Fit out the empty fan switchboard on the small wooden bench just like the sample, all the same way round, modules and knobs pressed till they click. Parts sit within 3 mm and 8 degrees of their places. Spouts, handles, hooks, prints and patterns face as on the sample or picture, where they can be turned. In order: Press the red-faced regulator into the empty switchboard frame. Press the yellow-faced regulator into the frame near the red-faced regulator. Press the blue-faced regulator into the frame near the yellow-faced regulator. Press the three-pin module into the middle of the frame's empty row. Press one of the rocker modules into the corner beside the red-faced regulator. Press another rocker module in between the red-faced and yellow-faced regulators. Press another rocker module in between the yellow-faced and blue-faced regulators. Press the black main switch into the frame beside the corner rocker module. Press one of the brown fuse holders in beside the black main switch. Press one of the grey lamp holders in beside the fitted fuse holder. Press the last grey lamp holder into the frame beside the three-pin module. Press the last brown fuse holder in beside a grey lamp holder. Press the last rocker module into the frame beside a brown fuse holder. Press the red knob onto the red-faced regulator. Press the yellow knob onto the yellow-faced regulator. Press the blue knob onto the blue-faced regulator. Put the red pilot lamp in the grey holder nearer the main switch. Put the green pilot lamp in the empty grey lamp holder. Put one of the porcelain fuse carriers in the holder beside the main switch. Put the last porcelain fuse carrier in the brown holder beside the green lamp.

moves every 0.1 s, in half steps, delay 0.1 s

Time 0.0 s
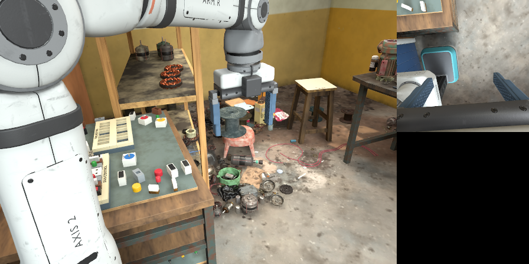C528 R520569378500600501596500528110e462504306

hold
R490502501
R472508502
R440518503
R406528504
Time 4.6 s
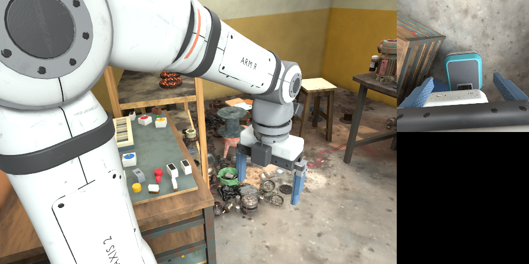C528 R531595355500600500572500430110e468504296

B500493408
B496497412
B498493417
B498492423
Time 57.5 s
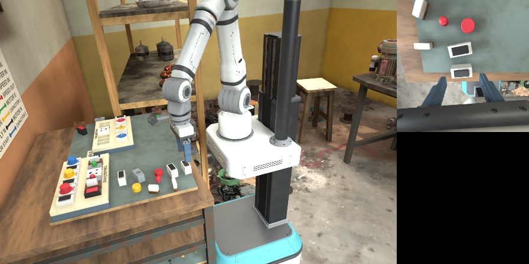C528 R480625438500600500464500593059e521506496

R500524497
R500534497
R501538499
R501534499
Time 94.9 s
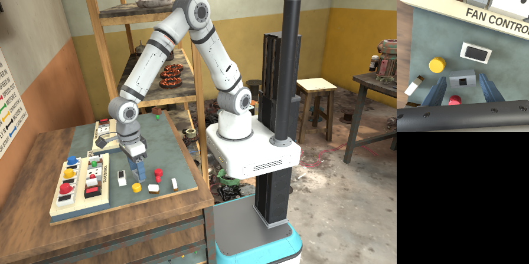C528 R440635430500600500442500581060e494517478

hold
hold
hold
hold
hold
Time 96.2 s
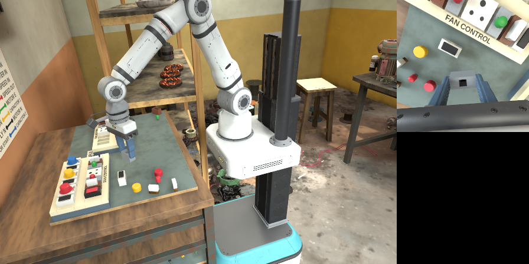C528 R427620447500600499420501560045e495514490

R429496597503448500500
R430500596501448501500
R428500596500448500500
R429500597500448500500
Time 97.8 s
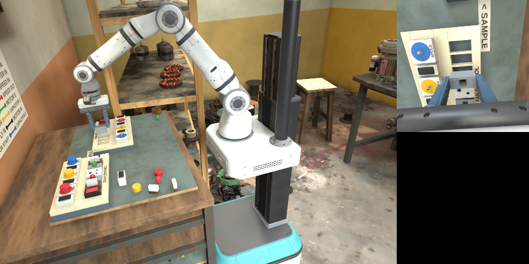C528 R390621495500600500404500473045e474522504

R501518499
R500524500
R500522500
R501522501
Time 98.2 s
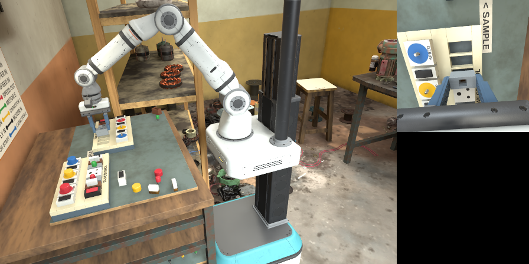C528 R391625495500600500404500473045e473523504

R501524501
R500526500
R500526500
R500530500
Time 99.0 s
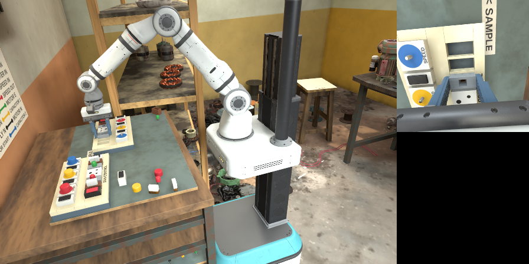C528 R391630495499600500404499473045e471525504

R500514500
R500504500499500499510
R500502500
R500500500
hold
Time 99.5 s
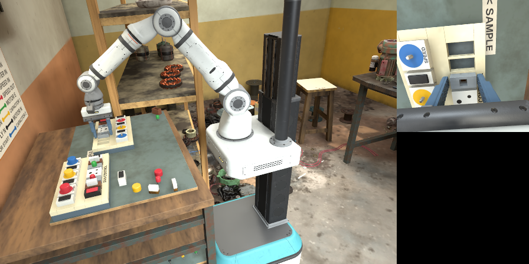C528 R391630495500600500404500473055e471525504

hold
hold
hold
R500482500500500500505
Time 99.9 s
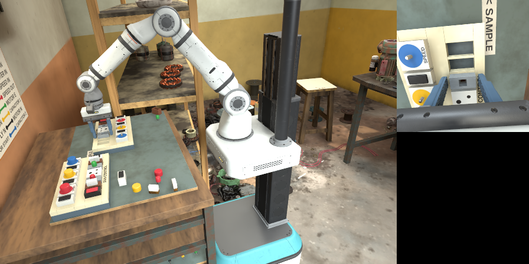C528 R391630495500600500404500473055e471525504

R504466504500502500500
R515454522500508500500
R529458544501516499500
R548472573500528500500
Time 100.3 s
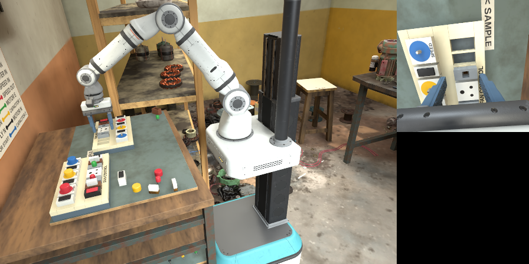C528 R393622500500600500402500479060e476521506

R565490598500536500500
R576498612500540500500
R578500615501542499500
R578500615501544499500
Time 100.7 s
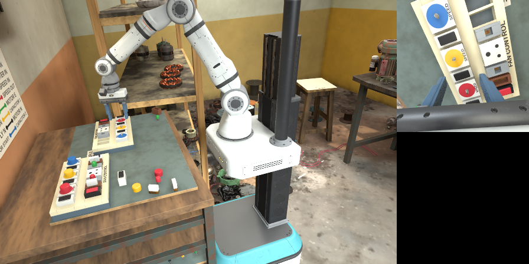C528 R408621522500600500400500506060e487514515

R580500617500544500500
R578500618500544500500
R578504618501542499500
R575510615501542499500
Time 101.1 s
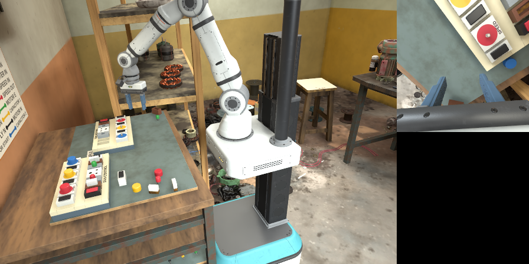C528 R424621546500600499407500537060e497511522

R571514608501540499500
R557514586501532499500
R540514561501522499500
R521514532501512499500
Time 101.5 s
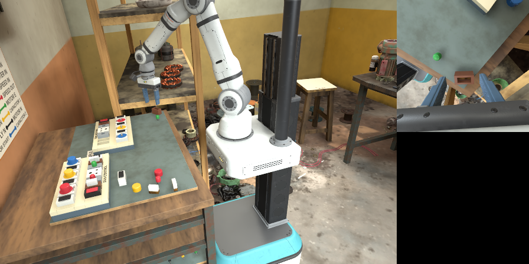C528 R435624565500600499418500557060e501510528

R508510512
hold
hold
hold
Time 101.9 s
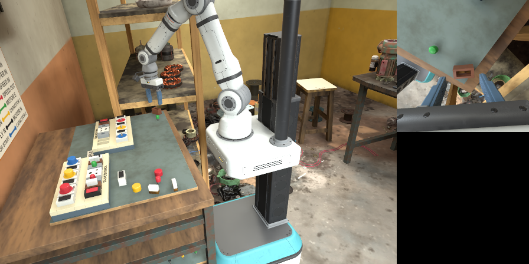C528 R437625566500600500419500559060e501511528

R499512501
R499524501
R500534503
R500536503
R500534500
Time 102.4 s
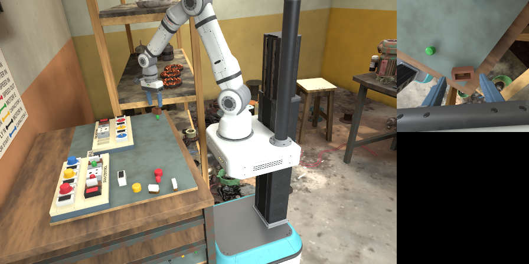C528 R436630566500600500419500559060e497512531

R500526500500500500476
R500514500
R500506500
hold
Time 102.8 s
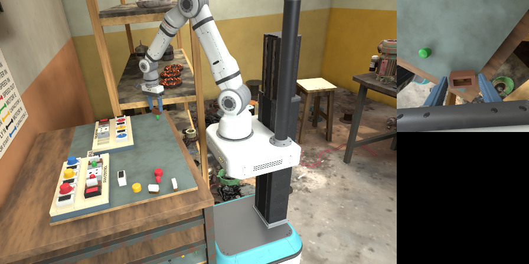C528 R436635567500600500419500559046e495513532

hold
hold
hold
R494484487501496501500
R484462471500490500500
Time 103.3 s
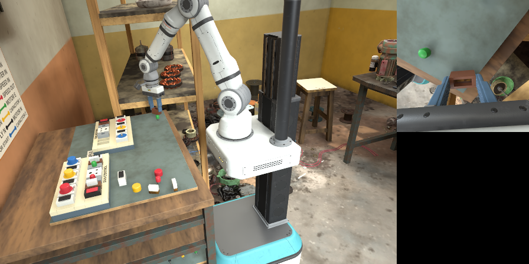C528 R436634566500600500419500558045e496513531

R470434446500482500500
R457416426500474500500
R446424408500468500500
R442448401500466500500
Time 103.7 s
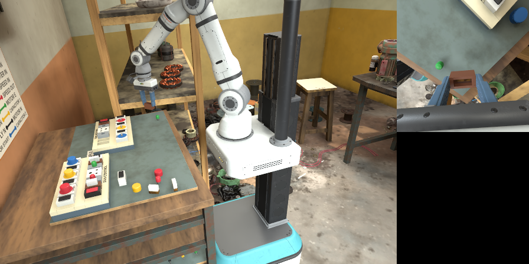C528 R428619551500600501410500543045e501510522

R439476401497468500500
R441492400497468500500
R441500400499466501500
R441502400499466501500
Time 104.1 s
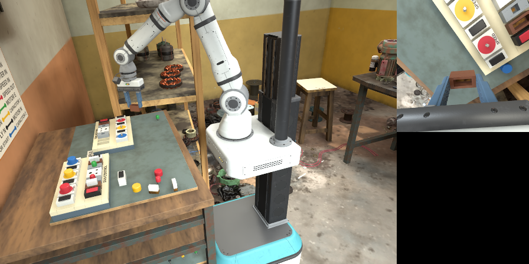C528 R416616530500600500402500521045e496511517

R441502400499466501500
R441502400500466500500
R441500400500466500500
R442502401499466501500
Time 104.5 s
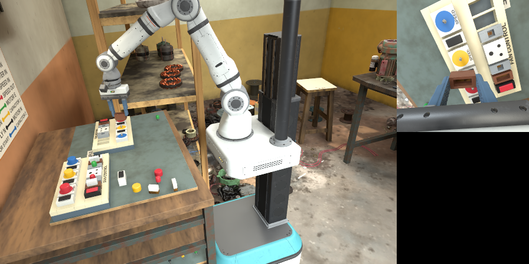C528 R404616509500600501400500496045e487515510

R443506405497468500500
R450510413497472500500
R462520435500480500500
R476524459500486500500
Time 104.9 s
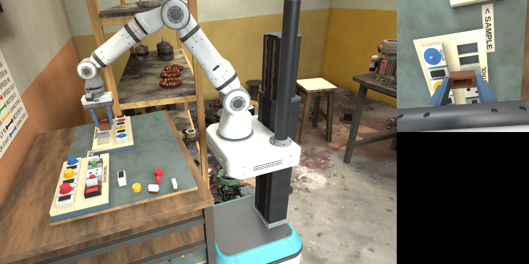C528 R394618491501600500403501476045e477520503

R489518483
R496506496499498501500
hold
hold
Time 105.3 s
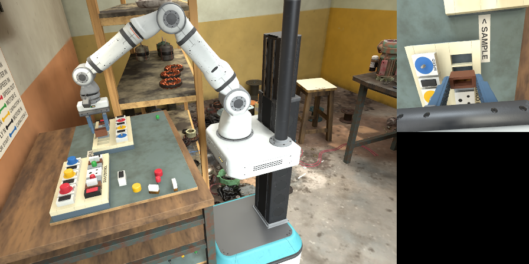C528 R392621488500600500404500473045e475522502

hold
hold
R501508501
R500518500
R500522500
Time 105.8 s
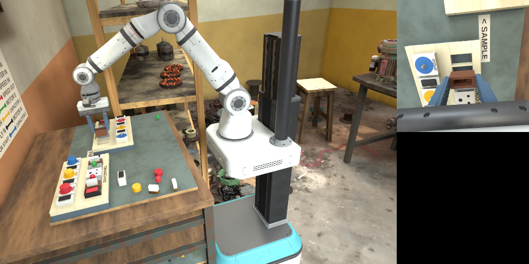C528 R393622489500600500404500473045e475522502

R501522499
R503524500
R500526500
R500526500
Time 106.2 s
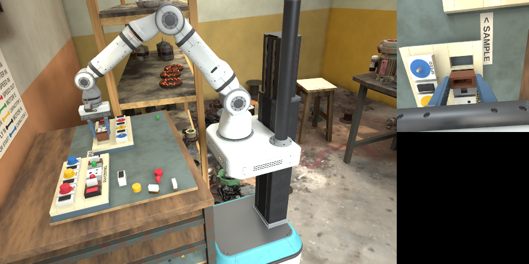C528 R393627489500600500404500473045e473523501

R500526500
R500532500
R500534500
hold
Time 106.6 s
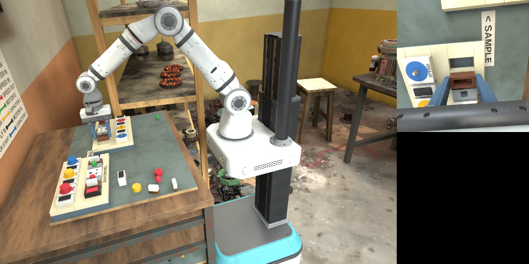C528 R393629489499600500404499473045e472524501

hold
R500526500
hold
R500524500
R500514500
R500504500500500500510
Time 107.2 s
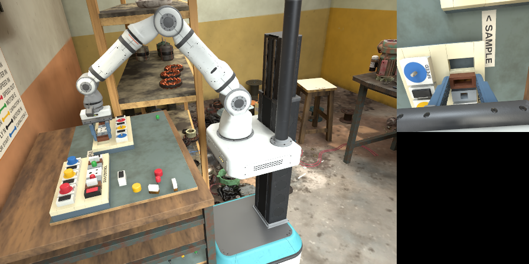C528 R393630489500600500404500473045e472524501

R500502500
hold
hold
R493502498500500500500
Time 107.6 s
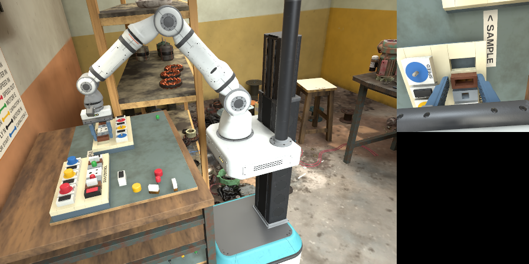C528 R393630489500600500404500473055e472524501

hold
hold
hold
hold
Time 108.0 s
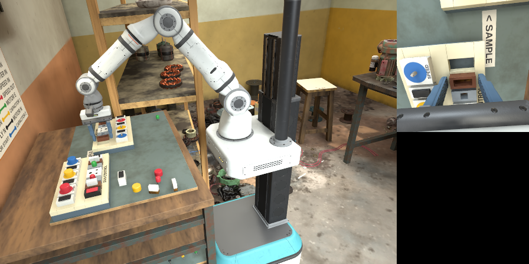C528 R392630489500600500404500473055e472524501

R503482494500504500505
R509462486500512500500
R522432461500530500500
R536416432500550500500
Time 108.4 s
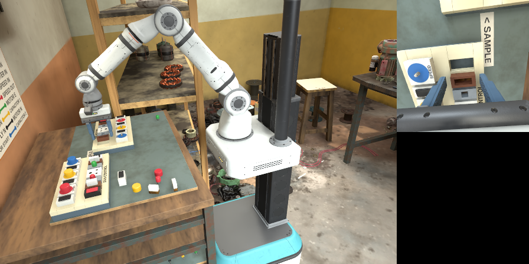C528 R394625487500600500402500479060e476521500

R550426406501568501500
R559452389501580501500
R563478383500588500500
R565496381499590499500
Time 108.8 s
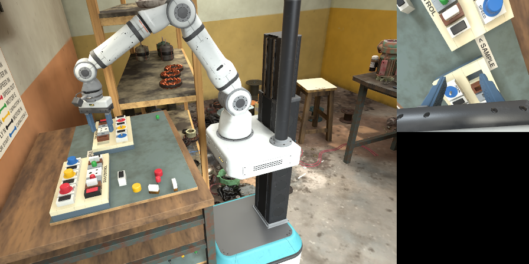C528 R404612466499600500404499529060e487516494

R565510381500588500500
R563522383500588500500
R560544388500584500500
R554562399499578501500
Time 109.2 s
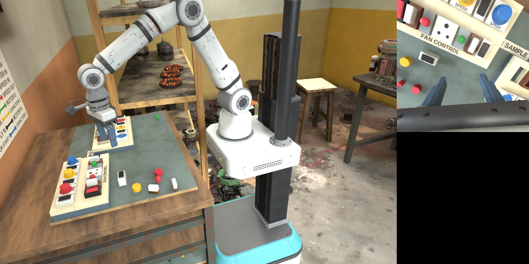C528 R418614442500600501440499580060e490517484

R542560424497558500500
R526544452499538499500
R512522478499518499500
hold
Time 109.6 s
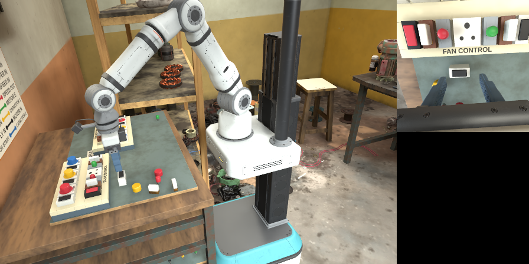C528 R426624429500600500471500596060e490519478

hold
hold
R500510500
R500522500500502500500
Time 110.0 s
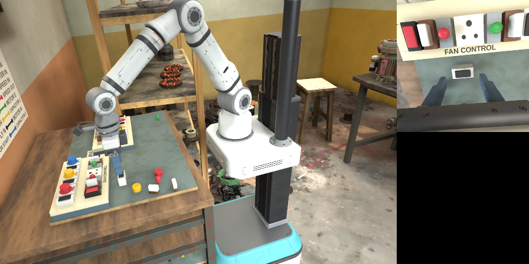C528 R426625428500600500474500596060e489520477

R501534501
R500536500
R500532500
R500524500500500500476
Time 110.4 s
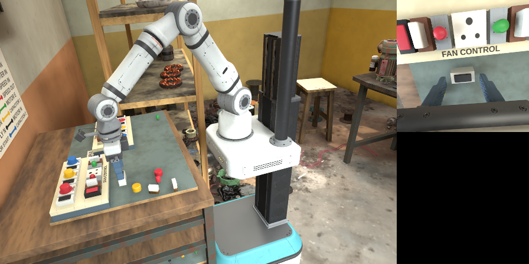C528 R426632428500600500475500597060e487522475

R501514501
R501506501
R500502500
hold
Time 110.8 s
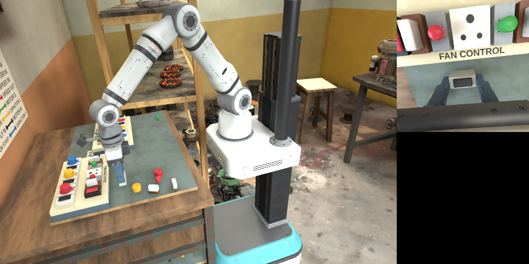C528 R426635428500600500475500597045e486522475

hold
hold
hold
R492484512500510500500
R482462530499524501500
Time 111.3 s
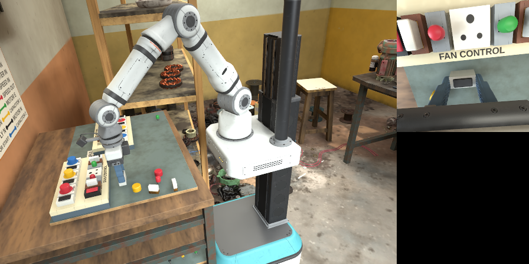C528 R426634428500600500477500597044e486522475

R466432558500546503500
R454412580501566501500
R446418595501578499500
R442440602500584500500
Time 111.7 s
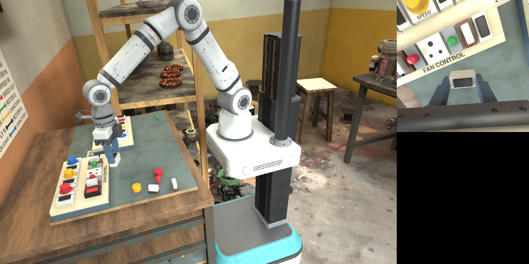C528 R417618443500600500519500598044e488517486

R441468605501586501500
R439488605501588501500
R440500603501588499500
R442504602500586500500
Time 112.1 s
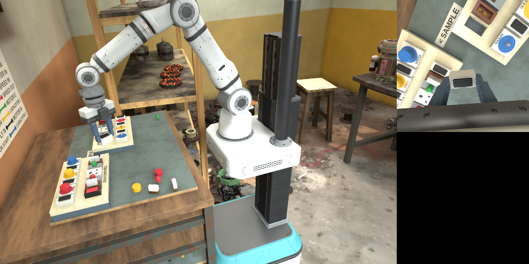C528 R404614465500600500574500568044e484518494

R448514591501574501500
R457524574501560501500
R472530547503540500500
R488526522501520501500
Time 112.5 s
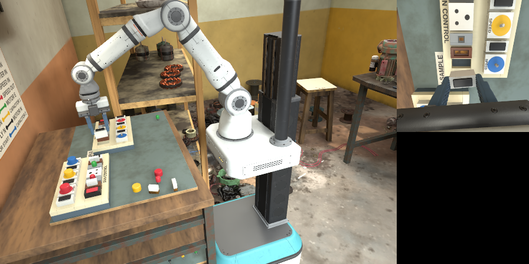C528 R395618480500600500595500532044e479520498

R498514507
R500504503500502500500
R500500500
hold
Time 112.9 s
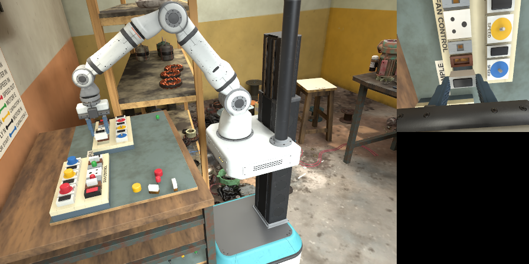C528 R394621482500600500597500526044e476521499

hold
hold
R500508500
R500518500500498500500
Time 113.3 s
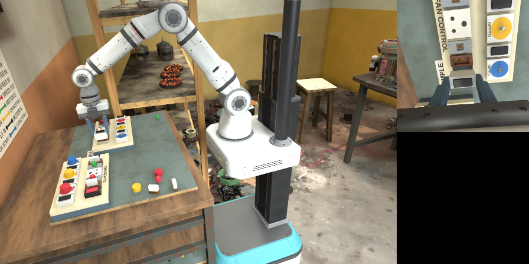C528 R394621482500600500596500526044e476521499

R501522501
R501522501
R501522501
R500526500
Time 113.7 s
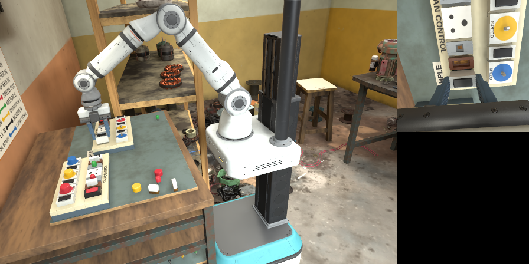C528 R395626482500600500596500527044e475523499

R500526500
R500528500
R500528500
R500532500
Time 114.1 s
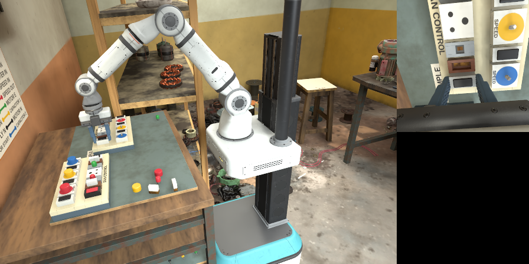C528 R394629482500600500596500527044e473523498

R500528500
hold
hold
R500514500
R500504500500500500510
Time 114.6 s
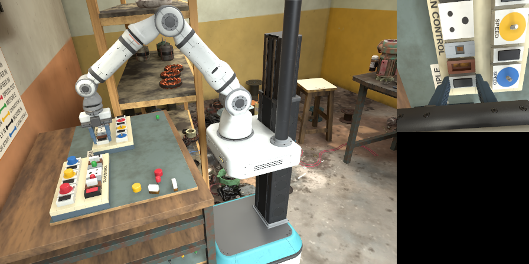C528 R394629482500600500596500527044e473524498

R500502500
hold
R500498500
hold
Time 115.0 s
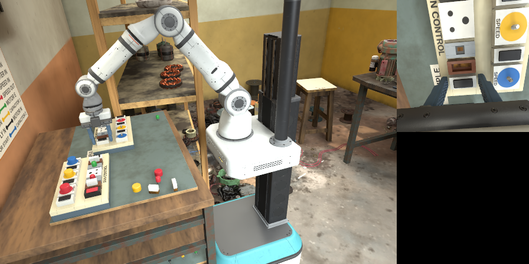C528 R394630482500600500596500527054e473524498

hold
hold
R503482500
R506466497
R519460485
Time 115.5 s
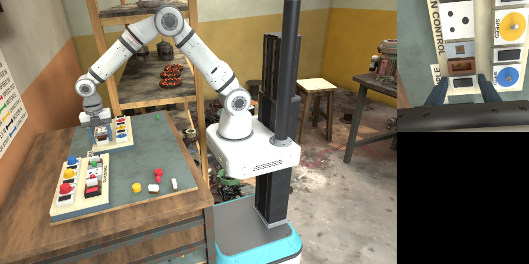C528 R394629482500600500596500527054e474523498

R538470471501500499487
R566482448
R588492430500500500500
R601498421
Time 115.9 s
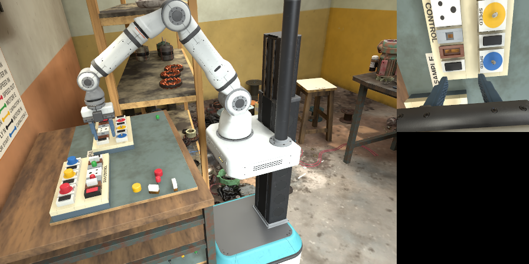C528 R405622474500600500596500527049e485517496

R604500418
R604502418
R606502417
R606504417
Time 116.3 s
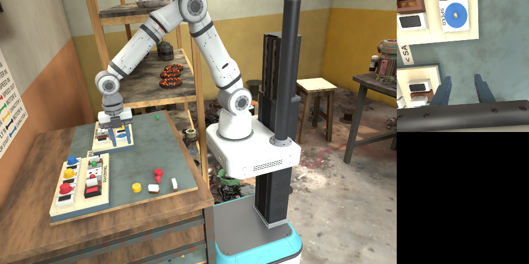C528 R426622457500600500596500527041e497512492

R603506417
R598510421
R591512428
R569510445
